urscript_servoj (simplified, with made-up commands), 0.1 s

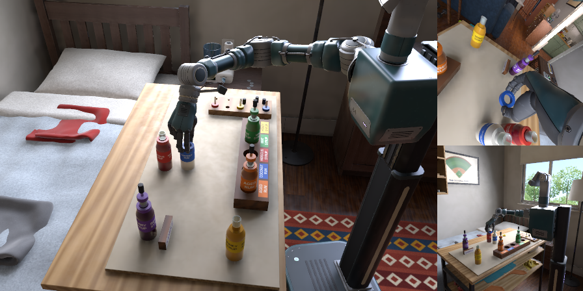R joints 72 43 -71 86 94 -62 -32, 599 -97 176, 1 1 -100, 39 92 1, 35, tips 15 22 124, 24 71 125, 6 72 125, -11 43 56, -22 42 51. Torso joints 719. Base. Camera 630 845 934, -11 -77 -63, -99 13 2
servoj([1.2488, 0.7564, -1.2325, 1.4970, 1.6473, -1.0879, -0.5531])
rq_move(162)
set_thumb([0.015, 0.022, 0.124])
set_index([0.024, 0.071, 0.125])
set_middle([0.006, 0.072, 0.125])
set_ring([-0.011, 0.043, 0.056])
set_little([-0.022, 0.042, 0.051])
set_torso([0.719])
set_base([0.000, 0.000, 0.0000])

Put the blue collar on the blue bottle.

servoj([1.2626, 0.8397, -1.2222, 1.5607, 1.5926, -1.0734, -0.3977])
rq_move(201)
set_thumb([0.016, 0.036, 0.121])
set_index([0.023, 0.065, 0.124])
set_middle([0.006, 0.066, 0.123])
set_ring([-0.010, 0.043, 0.056])
set_little([-0.021, 0.041, 0.051])
set_base([0.000, 0.000, 0.0001])
